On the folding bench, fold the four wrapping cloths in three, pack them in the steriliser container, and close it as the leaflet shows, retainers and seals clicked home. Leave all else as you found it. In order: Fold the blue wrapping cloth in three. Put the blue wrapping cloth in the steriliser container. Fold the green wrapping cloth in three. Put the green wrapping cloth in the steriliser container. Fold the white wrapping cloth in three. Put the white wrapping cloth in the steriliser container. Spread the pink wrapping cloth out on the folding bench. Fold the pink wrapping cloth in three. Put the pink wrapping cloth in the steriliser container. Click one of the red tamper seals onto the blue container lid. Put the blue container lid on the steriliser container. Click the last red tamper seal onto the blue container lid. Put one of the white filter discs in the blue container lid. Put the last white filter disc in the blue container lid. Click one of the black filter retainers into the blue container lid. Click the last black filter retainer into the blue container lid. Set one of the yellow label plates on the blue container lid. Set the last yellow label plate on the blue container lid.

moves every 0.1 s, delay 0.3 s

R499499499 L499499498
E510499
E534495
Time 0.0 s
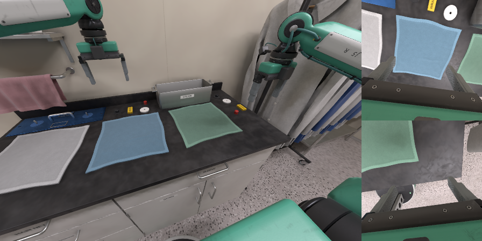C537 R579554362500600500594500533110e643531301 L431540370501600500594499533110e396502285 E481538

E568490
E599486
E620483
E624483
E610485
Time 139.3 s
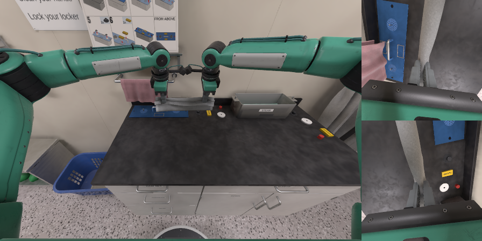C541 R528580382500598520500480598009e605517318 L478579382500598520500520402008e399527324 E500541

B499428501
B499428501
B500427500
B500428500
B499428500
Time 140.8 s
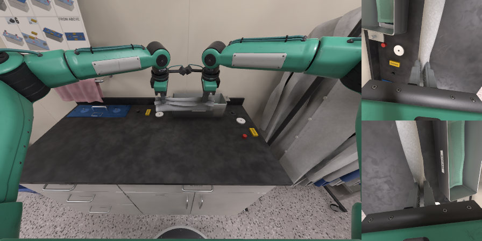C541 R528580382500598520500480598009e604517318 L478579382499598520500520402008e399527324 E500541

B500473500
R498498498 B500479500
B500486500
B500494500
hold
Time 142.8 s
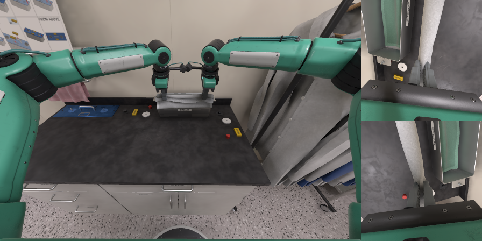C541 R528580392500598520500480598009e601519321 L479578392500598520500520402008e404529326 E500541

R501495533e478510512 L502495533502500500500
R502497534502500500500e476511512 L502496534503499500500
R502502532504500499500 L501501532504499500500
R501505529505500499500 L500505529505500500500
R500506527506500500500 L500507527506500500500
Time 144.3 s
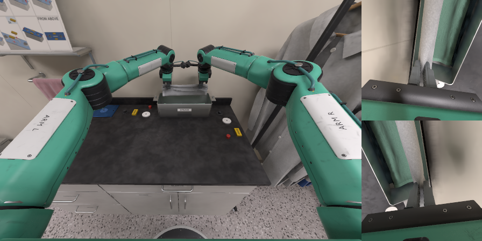C541 R529590436500593536500464593008e575536334 L480589436500593536500536407008e433541335 E500541

R500517504e488512503 L500517503
R500517502 L499518501
R500517502 L499518501
R500518502 L499518502
R500518501 L499517502
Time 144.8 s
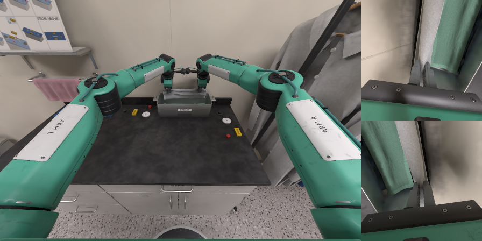C541 R529600440500593537500463593008e571542335 L480599440500593537500537407008e438548336 E500541

R500514500500500499500 L500514499500500500500
R500510498499500499500 L499511497499500501500
R500509496498500500500 L499509496498500501500
R501508495498500500500 L499508495
R501507493497500500500 L500507493498500500500
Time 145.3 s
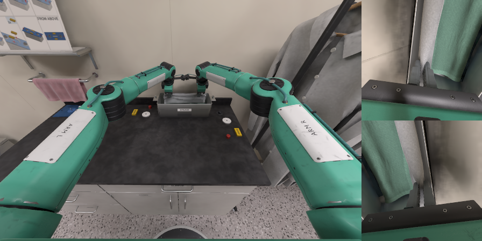C541 R529609441500593536500464593008e568548336 L480608441500593536500536407008e441553336 E500541

R500506491496500500500 L499506491496500500500
R500506490496500500500 L499505489496500500500
R500506490496500500500 L499505489496499500500
R500505489496500500500 L499505489495499500500
R500505489495500500500 L499506489495500500500
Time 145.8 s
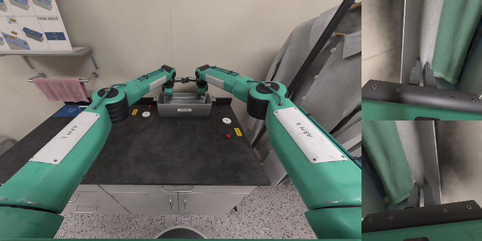C541 R529613439500595530500470595009e567551337 L480612438500595530499530405008e441556336 E500541

R501505489495500500500 L499506487495500500500
R500506487495500500500 L499505486495500500500
R500506486496500500500 L499505486495500500500e503502500
R500506486496500500500 L499506486495500500500e503502500
R500504487496500500500 L499504487496500500500
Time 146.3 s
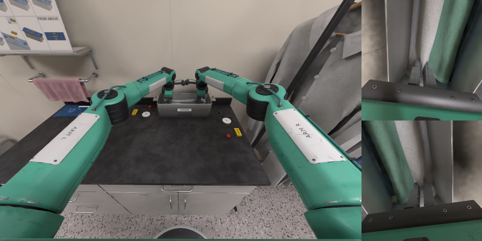C541 R529617434500598522500478598008e568552337 L480616433500598522500522402008e441557336 E500541

R500504488496500500500 L499504488496500500500
R500503489496500500500 L499503488496500500500
R500503489496500500500 L499503489496500500500
L499501492
hold
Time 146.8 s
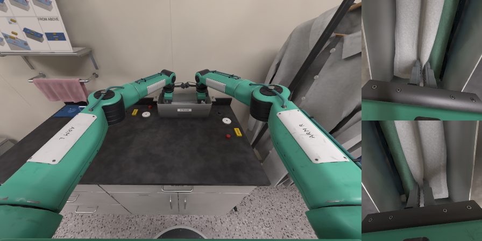C541 R529620428500599515500485599008e571553336 L480619428500599515500515401007e437557337 E500541

hold
hold
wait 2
L498499497
hold
hold
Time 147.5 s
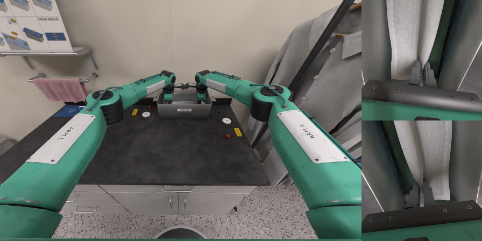C541 R529621427500599513500487599008e572553336 L480619426500599513500513401007e437558337 E500541

hold
R500500495498500499500 L499499495498500501500
R500500493497500499506 L498499493497500501510
R500500493497500500500 L498499493497500500507
R500499494498500500505 L499499494497500500500
R500499495498500500500 L500499494
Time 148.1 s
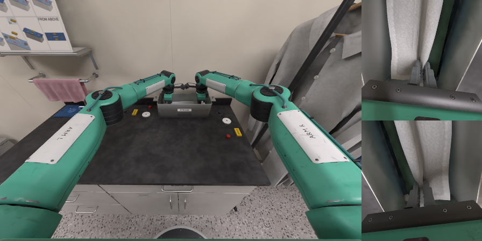C541 R529621426500599511500489599008e571553337 L480620426500599511500511401010e436558336 E500541

R500499495498500500505e491501500 L500499495498500500509
R499499495 L499499495498500500500
R499498495499500500504 L500499494498500500504
R500498495498500500500 L500498495
R500499495 L500499495499500500500
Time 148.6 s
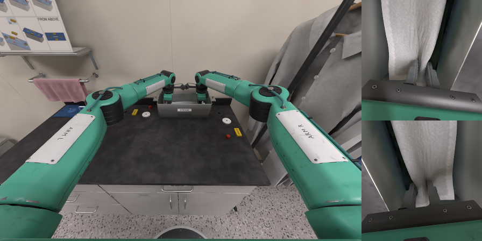C541 R529621424500600507500493600023e570552336 L479619424500600507500507400024e437558337 E500541

R500499496499500500500 L499499496499500500500
R500499496499500500500 L499499496499500500500
R500499497499500500500 L500499496499500500500
R500498497499500500500 L500498497499500500500
R500491497 L500491497
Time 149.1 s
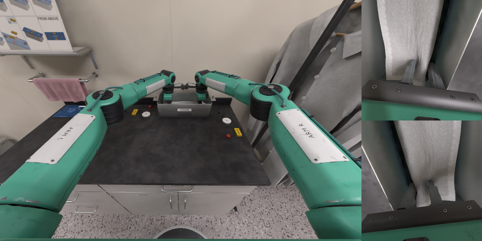C541 R529621423500600504500496600027e570552336 L479619422500600504500504400028e437558337 E500541

R500483497 L499483498
R500479498501500500500 L499479498
R500479498 L499479498501500500500e506488500
R500480498 L499480498e506488500
R500480498501500500504 L499480498501500500504e504493500
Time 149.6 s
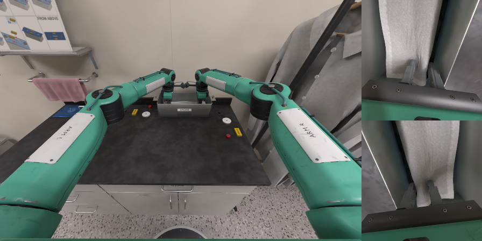C541 R529616422500600503500497600027e571549336 L479615422500600503500503400028e437555336 E500541

R500480497 L500480496501500500500e502493500
R501480495502500500508 L500480495502500500504
R500479494 L500479495502500500500
R500479495502500500512 L499480495502500500504
R500480495 L500480495
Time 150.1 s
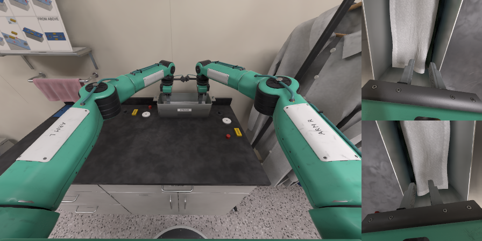C541 R529606422500600505500495600027e573544335 L479605421500600505500505400036e434548336 E500541

R500481495501500500500e499490498 L500481495501500500500
R500488496501500500500 L500488496
hold
hold
hold
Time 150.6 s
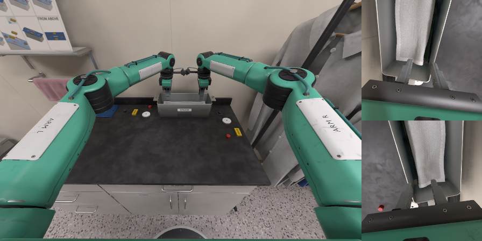C541 R529596420500600508500492600039e576537334 L479594420499600508500508400040e431543335 E500541

hold
hold
R499498498
hold
R499499498
hold
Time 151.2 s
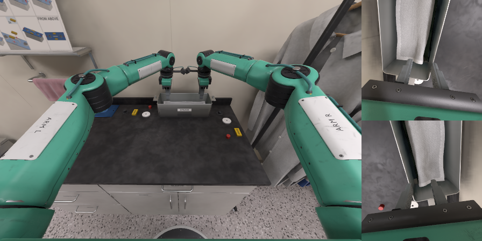C541 R529596420500600508500492600039e576537334 L479594420500600508499508400040e431543335 E500541

hold
hold
R501499483499500500503 L494498484500500500503
R502499468498500500505 L489498469499499500505
R502497462 L485498462498499499500
R501498463498500500500e525491491 L486499463498500499500e464496491
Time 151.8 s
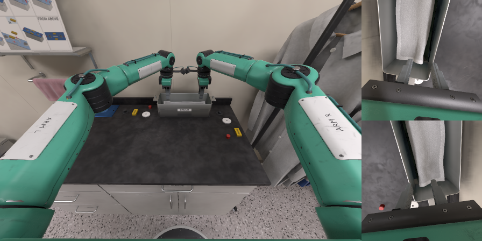C541 R529596417500600507500493600042e579536333 L479594417499600508499508400043e427543334 E500541

R502502467e520493492 L482502468
R502504471e518496493 L479504471
R502506472e517499494 L476505472
R501505472e516499493 L476505472
R501504471e515499493 L476505471
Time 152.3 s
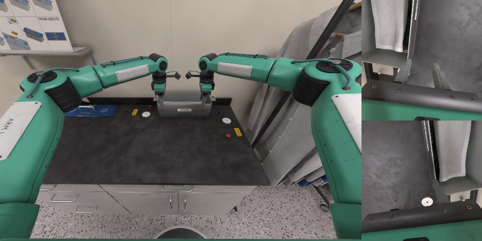C541 R530597400501600506500494600044e594532328 L470595400500600506500506400045e405540330 E500541

R501504474e513500494 L478504474
R501503484 L486502484
R501501494
L501500499
hold
